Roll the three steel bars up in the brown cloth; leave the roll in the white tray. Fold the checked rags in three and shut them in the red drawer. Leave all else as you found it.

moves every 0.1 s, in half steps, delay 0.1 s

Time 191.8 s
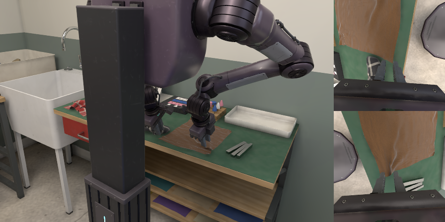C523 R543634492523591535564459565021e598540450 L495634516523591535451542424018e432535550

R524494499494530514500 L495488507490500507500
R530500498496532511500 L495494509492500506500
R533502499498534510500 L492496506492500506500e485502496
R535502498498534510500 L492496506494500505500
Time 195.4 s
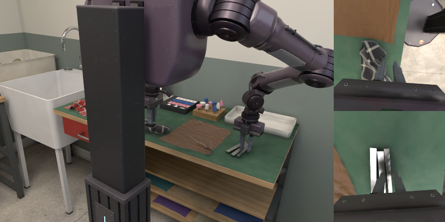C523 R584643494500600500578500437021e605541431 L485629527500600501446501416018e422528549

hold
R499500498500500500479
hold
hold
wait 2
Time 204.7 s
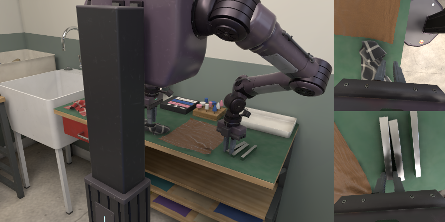C523 R568645494500600500566500425017e600547433 L485629527500600501446501416018e422528549

R528498524
R521498516
R513498509
R506500504
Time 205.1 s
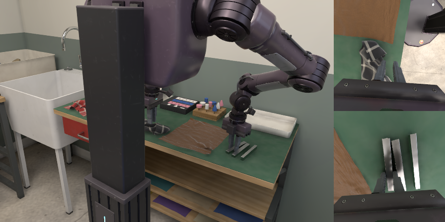C523 R574645499500600500566500425017e600546437 L485629527500600500446501416018e421528549

hold
hold
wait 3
R500498496
hold
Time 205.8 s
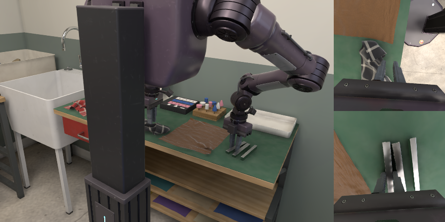C523 R575646500500600500566500425018e600546437 L485629527500600501446501416018e421528549

R501500497
hold
hold
R501500497500500500483
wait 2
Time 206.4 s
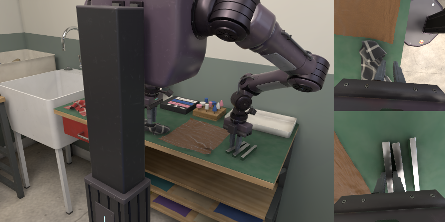C523 R575646500500600500566500425017e600546437 L485629527500600500446501416018e421528549

hold
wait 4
R501494497
R500488496
R502480495502496499500
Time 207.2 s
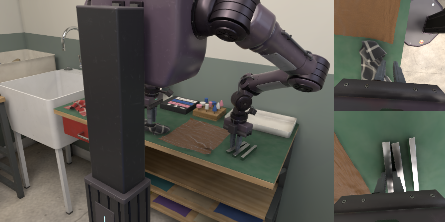C523 R575645499500600500566500425015e600546436 L485629527500600500446501416018e421528549

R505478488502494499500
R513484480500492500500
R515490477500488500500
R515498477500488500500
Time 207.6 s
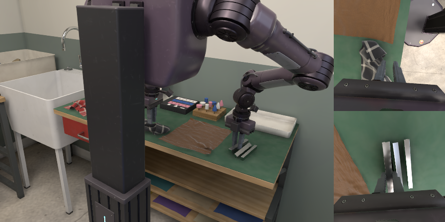C523 R577641497500600500570500429015e602544434 L485629527500600501446501416018e421528549

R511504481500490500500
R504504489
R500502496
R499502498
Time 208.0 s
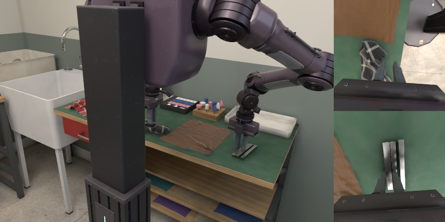C523 R579642494500600500574500433016e604543430 L485629527500600501446501416018e421528549

hold
R497502499501500502500
hold
R499500498500500500500
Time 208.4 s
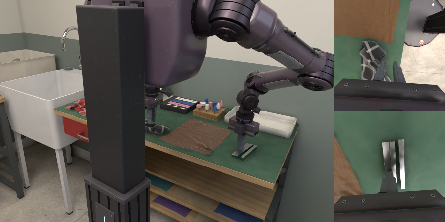C523 R579642494500600500574500433000e604543431 L485629527500600501446501416018e422528549

hold
hold
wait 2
R500500500502500499526
R499502503
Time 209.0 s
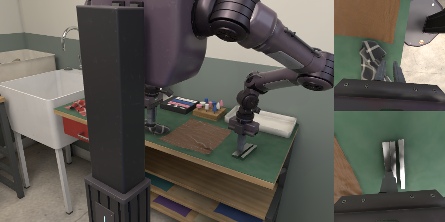C523 R579642494500600500574500433000e604543431 L485629527500600501446501416018e421528549

hold
hold
hold
hold
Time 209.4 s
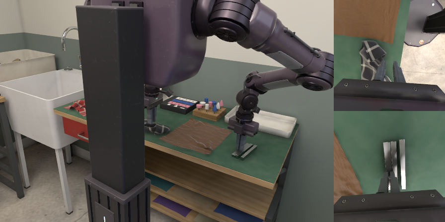C523 R579642494500600500574500433011e604543431 L485629527500600501446501416018e422528549

hold
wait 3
R501496497
R504490496
R511482495
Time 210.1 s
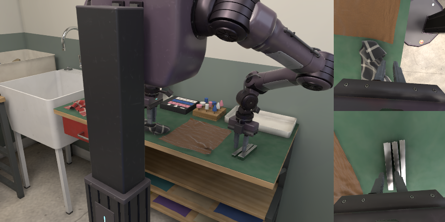C523 R579642494501600500574500433026e604543431 L485629527500600500446501416018e421528549

R516480492500500500503
R528486489500498500500
R536492487500498500505
R533502486500498500500
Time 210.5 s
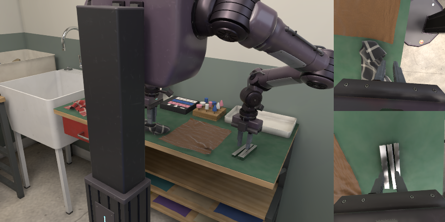C523 R584639493501600500575500434029e606540427 L485629527500600501446501416018e421528549

R526512489
R514518493
R505518497
R501516497
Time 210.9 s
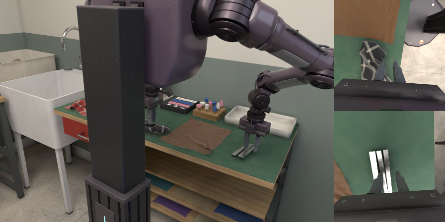C523 R589641491500600500575500434031e606540426 L485629527500600501446501416018e421528549

R498510496
R498510496
hold
hold
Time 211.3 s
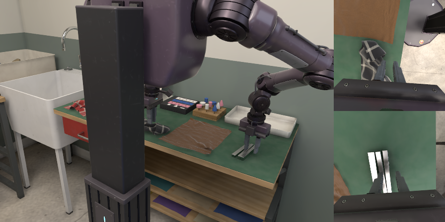C523 R589642491500600501575500434031e606541426 L485629526500600501446501416018e422528549

R499498498500498500503
R499488498
R496486500
R490490503
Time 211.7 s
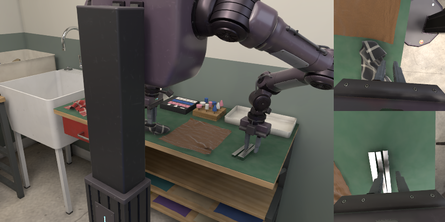C523 R589641491500600501576501435032e606540425 L486629527500600500446500416018e422528549

R487496504
R487500506
R492504506
R498508501
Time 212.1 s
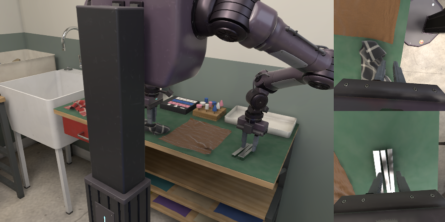C523 R587641493500600501576500435034e606541427 L485629527500600501446501416018e421528549

R499510498
R498510496
hold
hold
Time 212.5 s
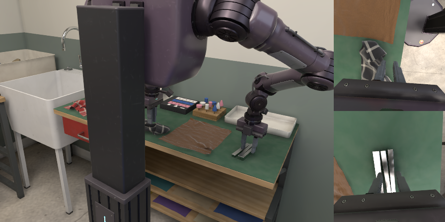C523 R587643493500600501576500435034e605542427 L485629527500600501446501416018e421528549

hold
R500500500500500500466
hold
R499498498
hold
